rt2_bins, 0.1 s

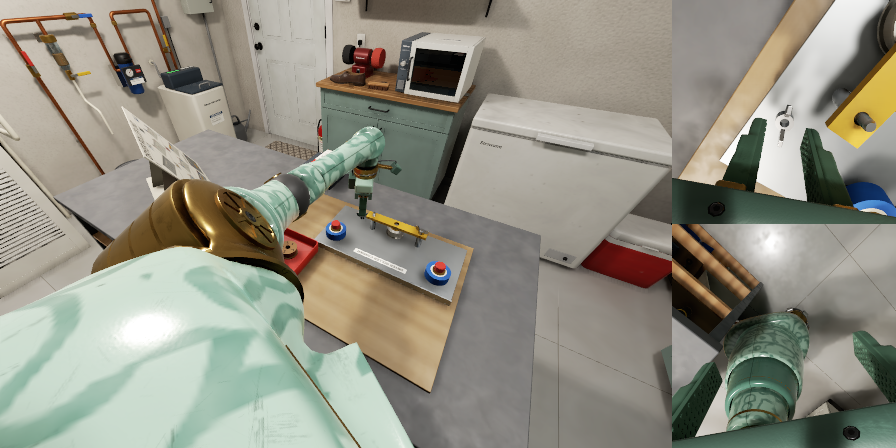R 374 -172 163, 0 0 -100, 0 -100 0, 110. L 441 614 55, 1 -1 -100, -56 -83 0, 30. Base. Head 64 42. Camera 85 75 575, 32 66 -68, 90 -44 0

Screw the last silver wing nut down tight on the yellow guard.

0 128 128 128 128 128 128 0 128 128 123 128 128 128 185 128 128 128 128 128
